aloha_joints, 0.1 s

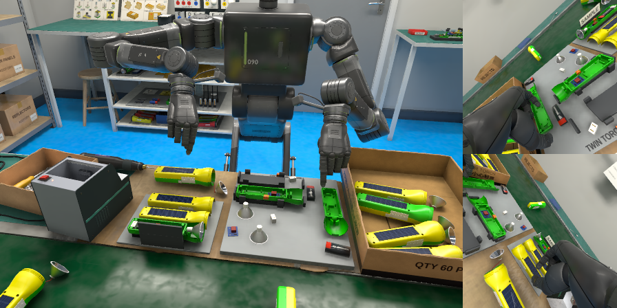R joints 88 56 -85 123 53 -71 51, 480 -191 891, 4 -10 -99, 95 32 1, 5, tips 15 33 125, 16 61 126, 6 44 74, -10 40 66, -21 39 60. L joints 32 26 -25 121 21 -97 31, 475 169 829, 0 0 -100, -100 9 0, 40, tips 15 -9 124, 15 -84 125, 6 -44 74, -10 -40 66, -22 -39 60. Torso joints 232. Camera 1252 2 1322, -86 -9 -50, -10 99 1
[0.561, 0.461, -0.445, 2.119, 0.372, -1.693, 0.539, 0.42, 0.015, -0.009, 0.124, 0.015, -0.084, 0.125, 0.006, -0.044, 0.074, -0.010, -0.040, 0.066, -0.022, -0.039, 0.060, 1.534, 0.985, -1.482, 2.139, 0.926, -1.236, 0.883, 0.05, 0.015, 0.033, 0.125, 0.016, 0.061, 0.126, 0.006, 0.044, 0.074, -0.010, 0.040, 0.066, -0.021, 0.039, 0.060, 0.232]

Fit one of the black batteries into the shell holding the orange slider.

[0.550, 0.402, -0.520, 2.063, 0.261, -1.663, 0.589, 0.42, 0.015, -0.009, 0.124, 0.015, -0.084, 0.125, 0.006, -0.044, 0.074, -0.010, -0.040, 0.066, -0.021, -0.039, 0.059, 1.533, 1.183, -1.432, 2.123, 1.149, -1.076, 0.619, 0.06, 0.015, 0.033, 0.125, 0.016, 0.061, 0.126, 0.006, 0.044, 0.074, -0.010, 0.040, 0.066, -0.021, 0.039, 0.060, 0.232]
